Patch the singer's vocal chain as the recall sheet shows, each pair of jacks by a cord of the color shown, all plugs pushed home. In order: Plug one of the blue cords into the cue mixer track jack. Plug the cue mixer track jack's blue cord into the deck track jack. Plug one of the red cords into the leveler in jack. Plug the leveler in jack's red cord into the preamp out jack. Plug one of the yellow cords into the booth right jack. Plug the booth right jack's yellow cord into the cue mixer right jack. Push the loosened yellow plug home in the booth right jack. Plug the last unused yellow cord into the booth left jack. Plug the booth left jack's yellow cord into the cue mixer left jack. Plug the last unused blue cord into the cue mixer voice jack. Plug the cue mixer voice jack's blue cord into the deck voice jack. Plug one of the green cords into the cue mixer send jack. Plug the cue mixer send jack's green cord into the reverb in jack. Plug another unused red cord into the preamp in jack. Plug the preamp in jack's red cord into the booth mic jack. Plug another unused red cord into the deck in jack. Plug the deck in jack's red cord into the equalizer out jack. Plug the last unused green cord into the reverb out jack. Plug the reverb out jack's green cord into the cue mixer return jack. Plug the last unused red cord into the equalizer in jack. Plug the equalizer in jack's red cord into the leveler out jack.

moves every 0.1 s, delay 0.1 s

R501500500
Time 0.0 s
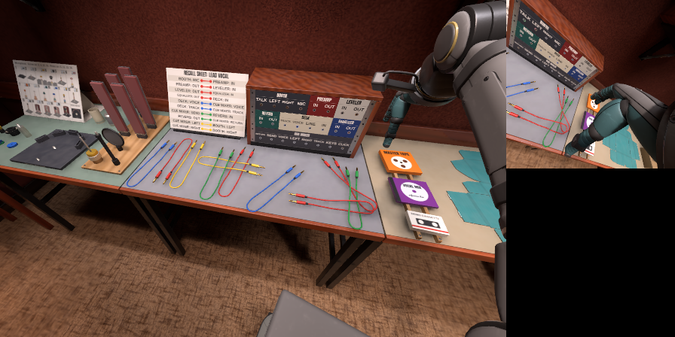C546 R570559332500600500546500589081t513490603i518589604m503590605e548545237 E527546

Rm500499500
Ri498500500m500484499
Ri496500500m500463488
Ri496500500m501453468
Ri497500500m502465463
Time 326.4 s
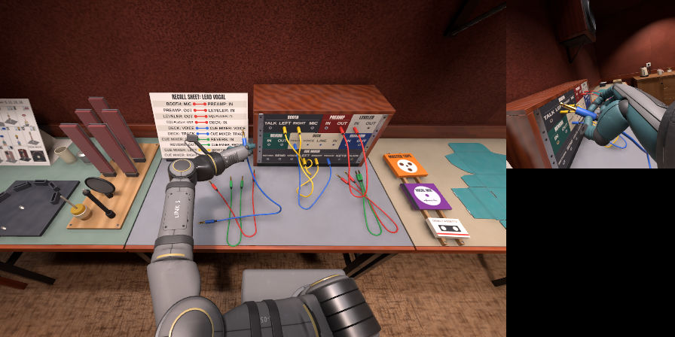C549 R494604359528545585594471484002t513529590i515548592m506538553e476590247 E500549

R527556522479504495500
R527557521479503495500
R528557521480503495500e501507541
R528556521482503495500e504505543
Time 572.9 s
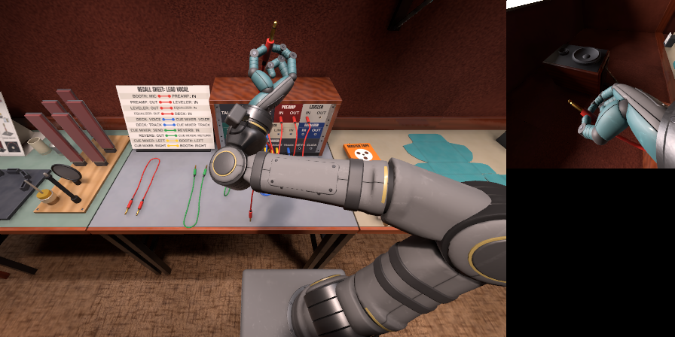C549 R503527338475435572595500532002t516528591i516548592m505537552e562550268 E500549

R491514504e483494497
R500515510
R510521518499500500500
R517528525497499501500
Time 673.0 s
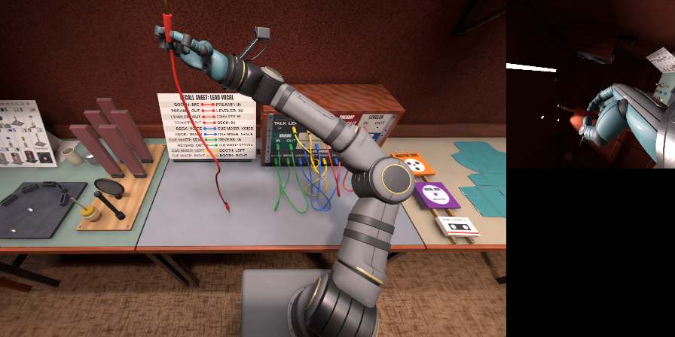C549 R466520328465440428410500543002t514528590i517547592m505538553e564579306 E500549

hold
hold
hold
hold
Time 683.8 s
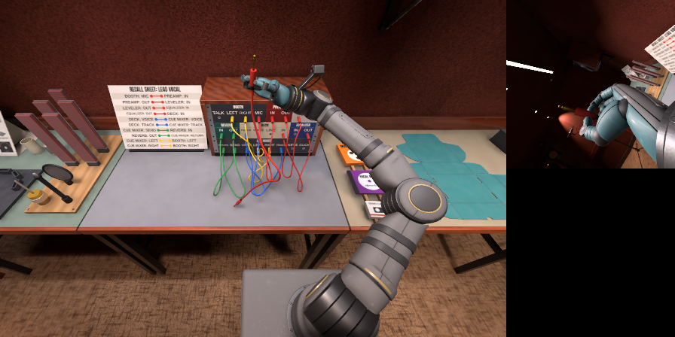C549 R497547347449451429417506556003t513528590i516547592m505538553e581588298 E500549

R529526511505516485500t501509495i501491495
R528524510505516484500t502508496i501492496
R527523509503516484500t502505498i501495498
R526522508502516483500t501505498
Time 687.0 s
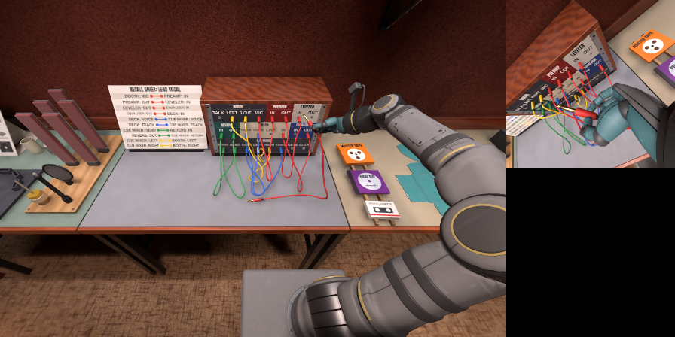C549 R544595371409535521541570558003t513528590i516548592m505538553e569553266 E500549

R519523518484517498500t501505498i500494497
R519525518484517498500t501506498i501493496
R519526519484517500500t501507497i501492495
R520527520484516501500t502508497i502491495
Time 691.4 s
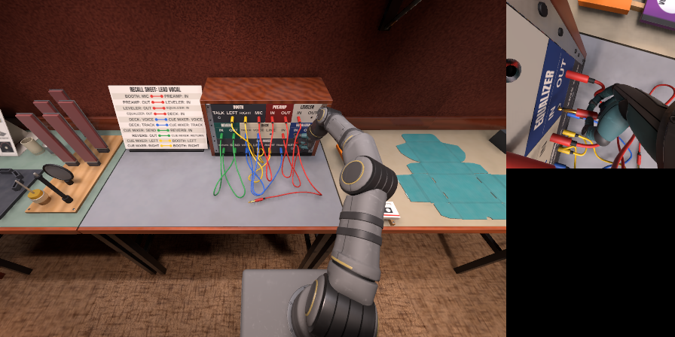C549 R544642409430549552547586482000t511530590i518547592m505538553e560583311 E500549

R500499504510503499500
R499499504509502500500
R500499504507501500500
hold
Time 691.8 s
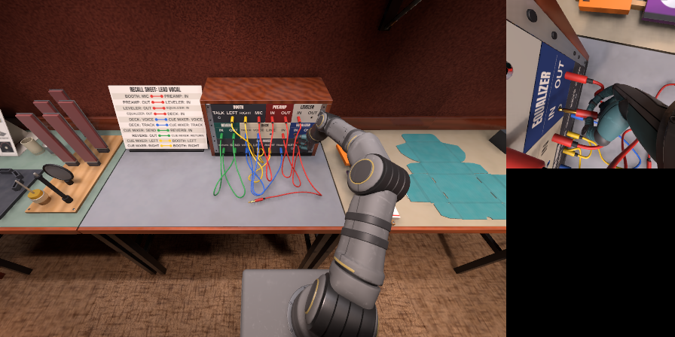C549 R544642409432544559547587488001t511530590i518547592m505538553e561579308 E500549

hold
hold
hold
R499498502
R499498500
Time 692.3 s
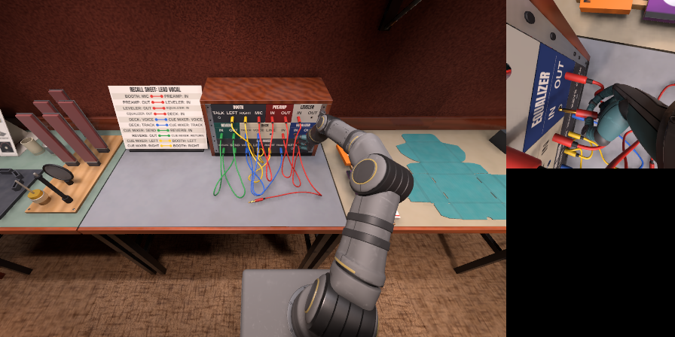C549 R544642409432543560547588490001t511529590i518547592m505538553e562578307 E500549

R499498497
R499499495
R500500493
R500500493500500500500
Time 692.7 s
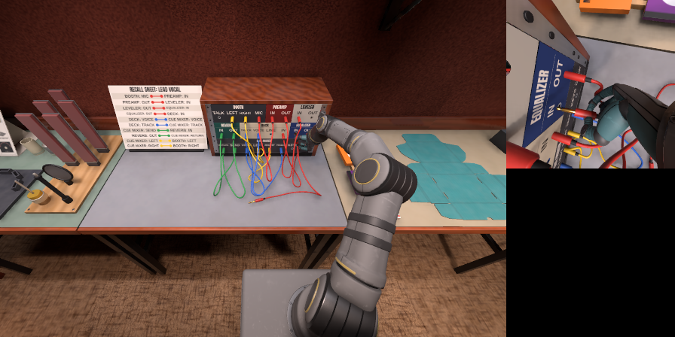C549 R544642407432543560547588490001t512529591i518547592m505538553e562576305 E500549

R500499495t504510495i500490494
Rt503506497i499493496
R500500498t503505498i500494497
hold
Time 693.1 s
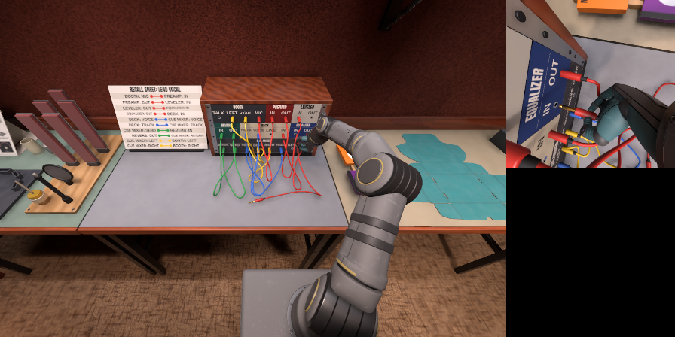C549 R544642406433543560547588490002t513528591i515547592m505538553e563574304 E500549

hold
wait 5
R499500500
hold
hold
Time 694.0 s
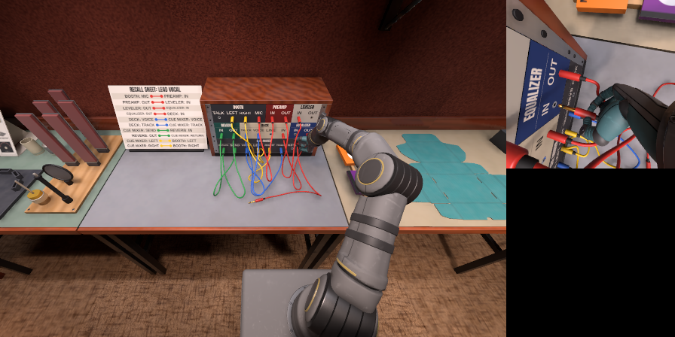C549 R544642406432543560547588490003t513528591i516547592m505538553e563574304 E500549

R500500501497498500500
R500500502494496500500
R500500502492495500500
R500499502492495500500
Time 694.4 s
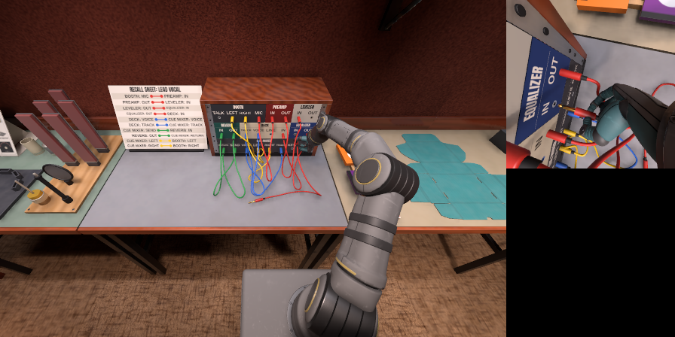C549 R544642406431545557547587488003t513528591i516547592m505538553e562575305 E500549

R500499503
R501499505497498500500
R501500506
R500500507
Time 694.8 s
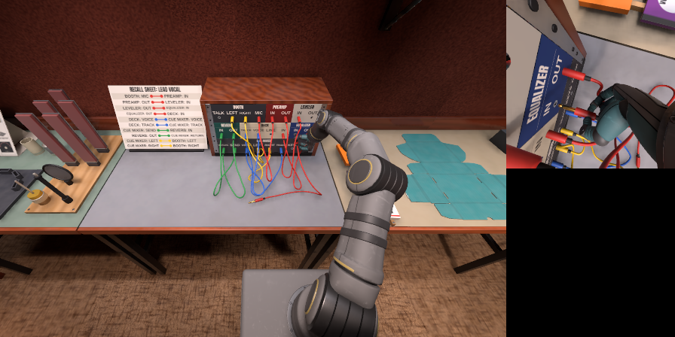C549 R544642407429548551548586485003t513528591i516547592m505538553e561579308 E500549

R500500507t502508496i501493496
R500499507t502509496i501491496
Rt502510496i501490495
Rt502511495i502490494
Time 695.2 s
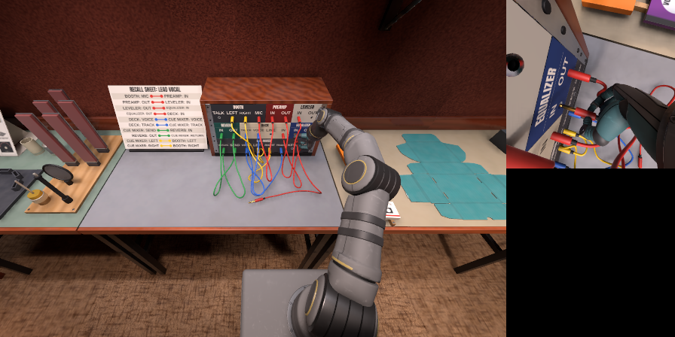C549 R544642409429549551548586484002t513528591i515547592m505538553e560582310 E500549

R501499502502501500500t502512494i502489493
R501499501504502500500i503488493
R500499501506503500500t503512494i502488493
R500499501507504500500
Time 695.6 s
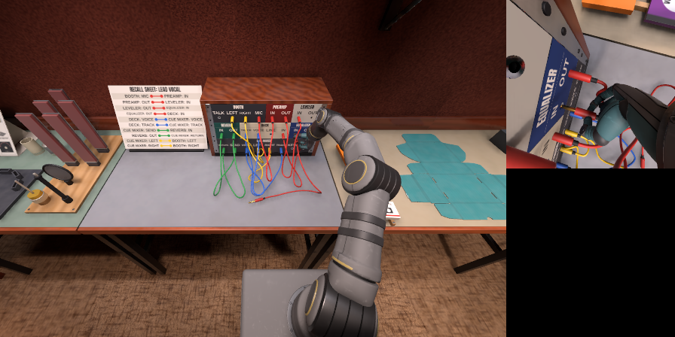C549 R544642409430547553548587486002t513528590i515547592m505538553e560582309 E500549

R500500501506504500500
R500500500505503500500
hold
hold
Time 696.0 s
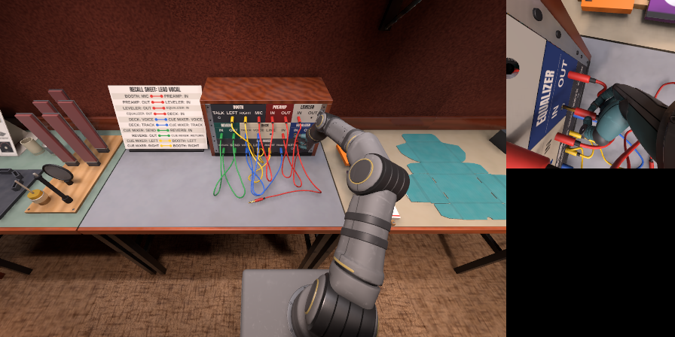C549 R544642410432544559547588489002t514528590i515547592m505538553e561578307 E500549

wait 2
Rt503517491i504484489
Rt504522486i505480484
R501500501
R501500503t504520487i505481486
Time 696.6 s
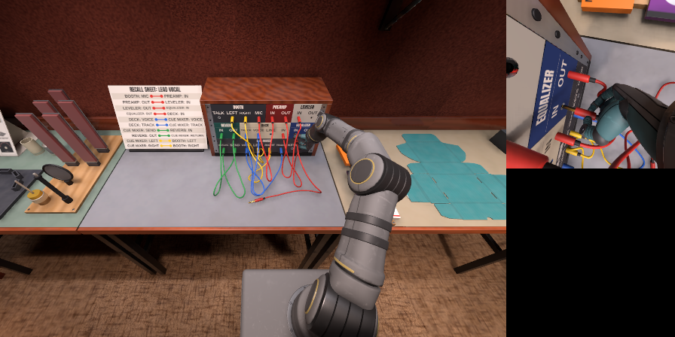C549 R544642410432543560547588490002t514529590i515547592m505538553e561578307 E500549

R501500506t503516491i503485490m500500499
R500500509t503515492i503486491
R500499513t503517490i503484489
R500499516t504519488i504482487
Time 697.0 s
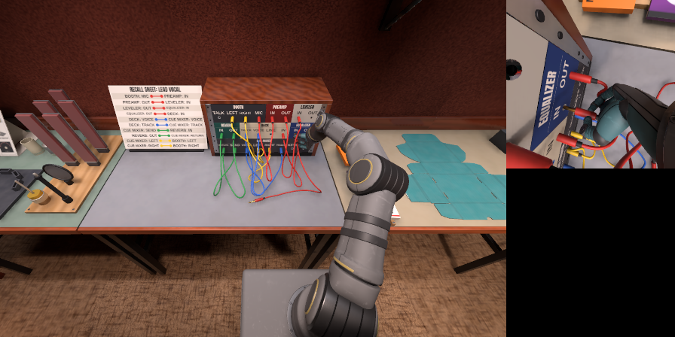C549 R544642411432543560547588489002t513529590i516547592m505538552e561579308 E500549

R500499520501500500500t505521487i505480485
R500499520t505522486m500500501
R501499521
R500499522t506521487
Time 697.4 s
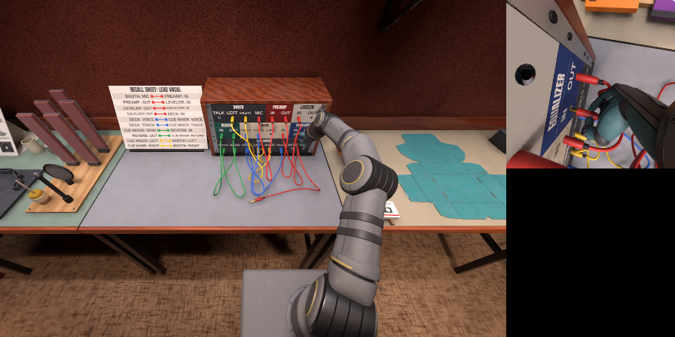C549 R544642415433543560546588489000t511529590i516547591m505538552e559583312 E500549

R500499519
R500499517
hold
hold
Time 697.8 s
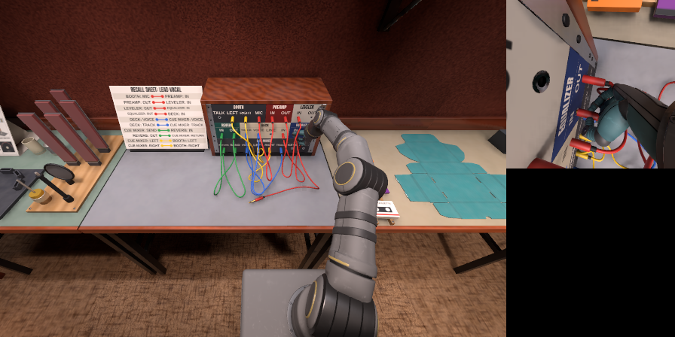C549 R544642418434543562546588488000t510529589i516546591m505538553e558587315 E500549

R501502504500500500500
hold
hold
hold
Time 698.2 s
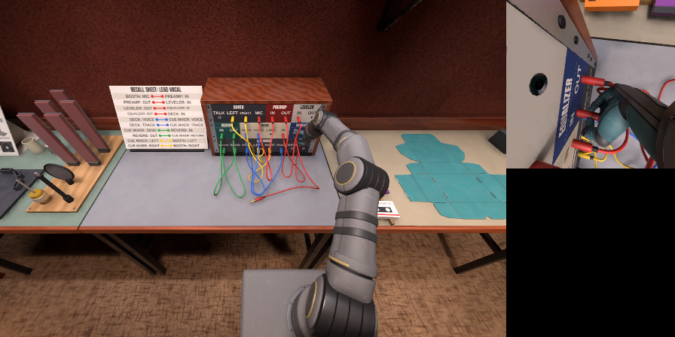C549 R544642418436542564544589486000t510529589i516546591m505538553e558585313 E500549

hold
R500502505
R500501504
R500501503
hold
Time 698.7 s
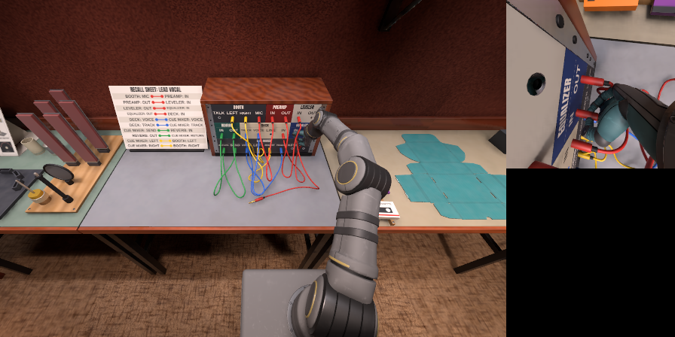C549 R544642417436543564545588486001t511529590i516546591m505538553e558585313 E500549

R500501502
R500501501
R500500500
R500500500
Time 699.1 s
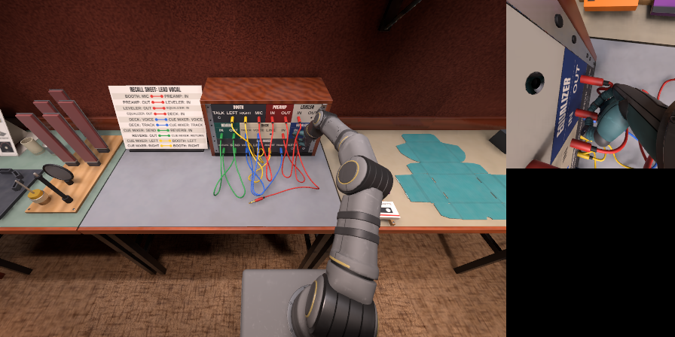C549 R544642416435542563545588486001t511528590i516546591m505538553e558584312 E500549

R499500499
hold
R499500499
R500500498
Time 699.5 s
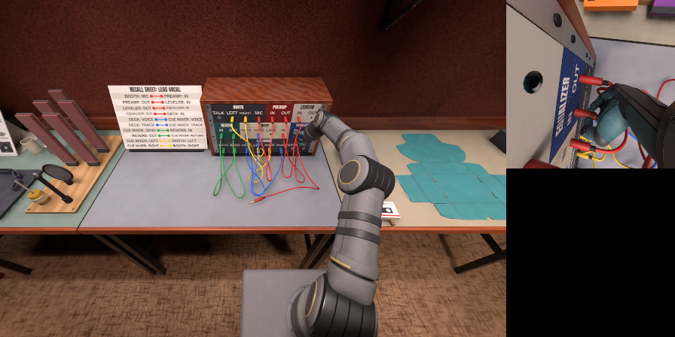C549 R544642415435542563545588487001t512528590i516546591m505538553e558583311 E500549

hold
hold
hold
hold
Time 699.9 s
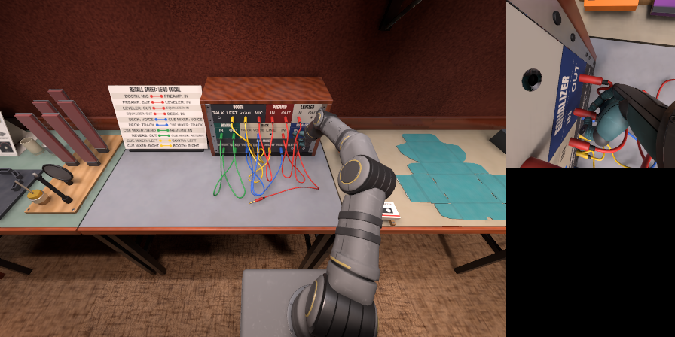C549 R544642415435543563545588487001t513528590i516545591m505538553e559583310 E500549

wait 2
R500500501
R500500502
R500500503
R500500504
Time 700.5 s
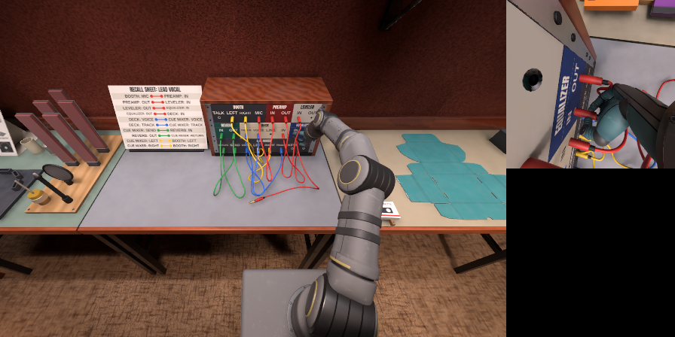C549 R544642415435543563545588487001t513528590i516545591m505538553e558583311 E500549

R500500504
R500500504
R500500504
hold
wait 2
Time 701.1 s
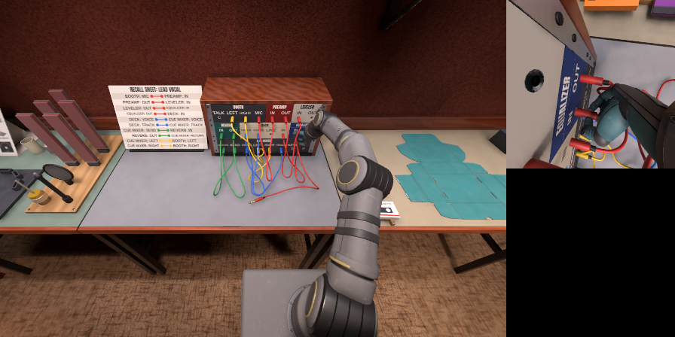C549 R544642416435543563545588487001t512529590i516546591m505538553e558584312 E500549

Rt505520489i504483488
R500500503t504511495i502493495m500499504
R500500502t503499499i500505499m500499507
R500500501t502495500i499510500
R500500501t501495501i497510501m500500506
R500500501t501495501i497508501m499500507
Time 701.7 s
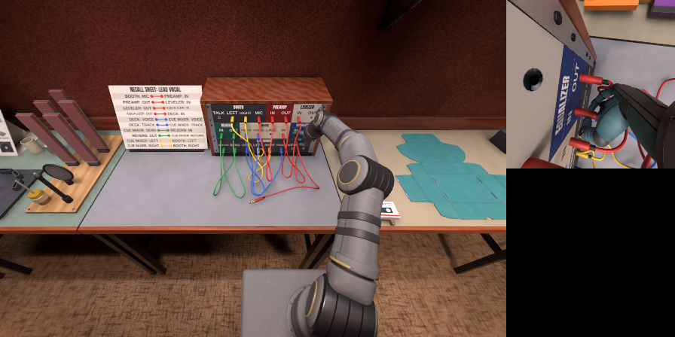C549 R544642416435542563545588487007t514525590i516553591m506536558e558583311 E500549

R500500501t501498500m499501508
Rt501500500
R500501501t500501500m500502506
Ri499499500m500503506
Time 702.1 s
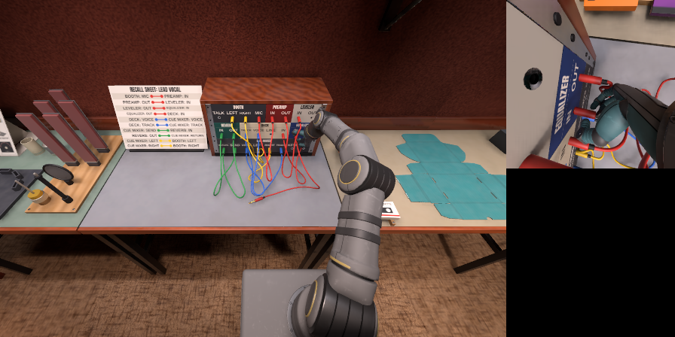C549 R544642415435543563545588487012t515522590i514559592m505535562e558583311 E500549

hold
Ri500498500
Ri500498500m499503504
Ri500498500m499504504
R501501500i500498500
R501501497
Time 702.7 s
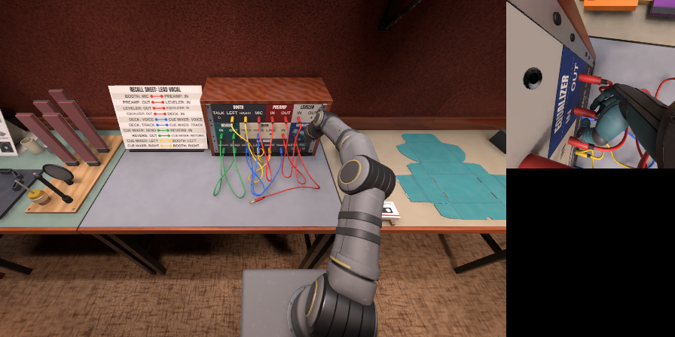C549 R544642415434543562545588487011t515523590i514557592m505536562e558583311 E500549

R501501493i500498499
R501500489m500503504
R502500486
R502500485
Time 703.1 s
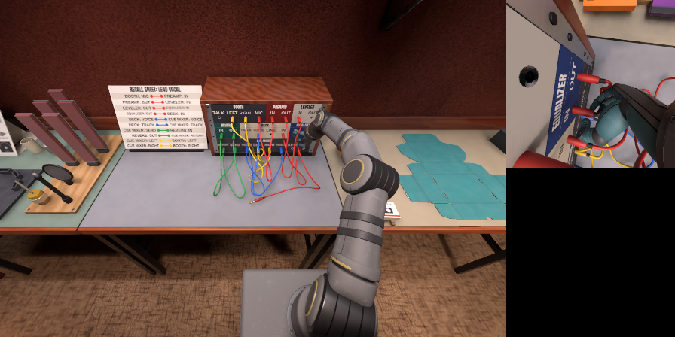C549 R543642414434542562545588487011t515523590i514556591m505537564e559581309 E500549

R502501486
Rm500502502
Rm501501500
Ri500500501m501500499
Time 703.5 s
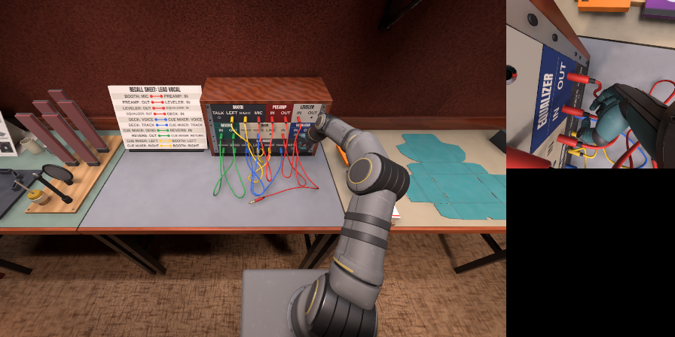C549 R544642410434543562545588487012t515523590i515555591m505539566e560577307 E500549

hold
Rm500499499
Rm500499498
Rm499498498
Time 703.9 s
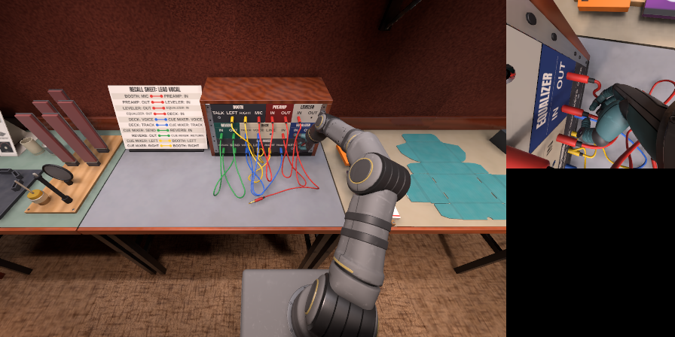C549 R544642410434543562546588487012t515523590i514555592m506539565e560577306 E500549

hold
hold
R500499499m500499498
Rt500503500i500497499
